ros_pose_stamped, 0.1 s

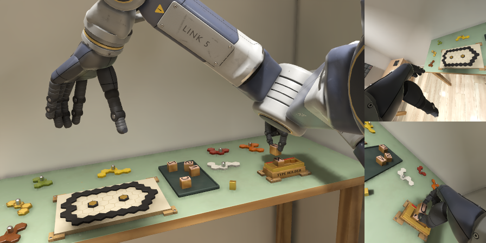R 412 -455 960, 0 0 -100, 84 -55 0, 14, tips 16 27 124, 17 66 125, 7 45 62, -10 43 56, -22 42 51. L 525 138 1180, 0 0 -100, -100 0 0, 96, tips 15 12 123, 21 -106 124, 4 -106 125, -13 -107 122, -28 -104 102. Base. Camera 111 488 1322, 54 -79 -27, -83 -55 -5
right_pose: {position: {x: 0.4121, y: -0.4549, z: 0.9597}, orientation: {x: 0.880, y: 0.476, z: 0.001, w: 0.001}}
right_gripper: {position: 0.0138}
right_thumb: {thumb_x: 0.0157, thumb_y: 0.0266, thumb_z: 0.1242}
right_index: {index_x: 0.0166, index_y: 0.0656, index_z: 0.1254}
right_middle: {middle_x: 0.0067, middle_y: 0.0453, middle_z: 0.0625}
right_ring: {ring_x: -0.0100, ring_y: 0.0429, ring_z: 0.0558}
right_little: {little_x: -0.0218, little_y: 0.0416, little_z: 0.0506}
left_pose: {position: {x: 0.5254, y: 0.1384, z: 1.1805}, orientation: {x: 0.707, y: -0.707, z: -0.001, w: 0.000}}
left_gripper: {position: 0.0960}
left_thumb: {thumb_x: 0.0151, thumb_y: 0.0120, thumb_z: 0.1231}
left_index: {index_x: 0.0211, index_y: -0.1057, index_z: 0.1242}
left_middle: {middle_x: 0.0040, middle_y: -0.1062, middle_z: 0.1253}
left_ring: {ring_x: -0.0125, ring_y: -0.1069, ring_z: 0.1215}
left_little: {little_x: -0.0281, little_y: -0.1044, little_z: 0.1022}
base: {forward: 0.0000, left: 0.0000, turn_left: 0.000}

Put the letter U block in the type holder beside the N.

right_pose: {position: {x: 0.3913, y: -0.4734, z: 0.9558}, orientation: {x: 0.898, y: 0.441, z: -0.001, w: -0.003}}
right_gripper: {position: 0.0001}
right_thumb: {thumb_x: 0.0182, thumb_y: 0.0478, thumb_z: 0.1180}
right_index: {index_x: 0.0189, index_y: 0.0443, index_z: 0.1181}
right_middle: {middle_x: 0.0068, middle_y: 0.0445, middle_z: 0.0630}
right_ring: {ring_x: -0.0101, ring_y: 0.0432, ring_z: 0.0556}
right_little: {little_x: -0.0211, little_y: 0.0408, little_z: 0.0512}
left_pose: {position: {x: 0.5254, y: 0.1383, z: 1.1805}, orientation: {x: 0.707, y: -0.707, z: -0.002, w: 0.000}}
base: {forward: -0.0002, left: 0.0000, turn_left: 0.000}
